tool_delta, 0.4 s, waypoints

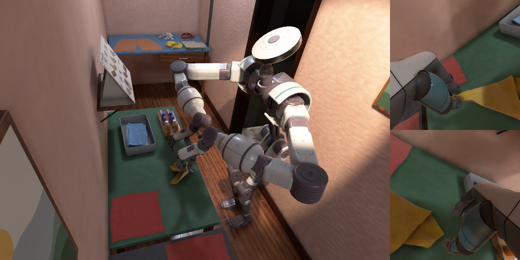R -18 1003 1065, 2 100 0, -100 2 6, 56, tips 22 20 153, 30 96 154, 6 96 154. L 18 921 848, -1 100 0, 98 1 20, 0, tips 21 -44 154, 32 -63 155, 6 -64 154. Base. Camera 1110, 4 62 78, 100 -7 0

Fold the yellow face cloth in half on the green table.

R500500500500500500499t500500500m500500500 L505504442500500500500t504466486i496522490m501508496 B500500500
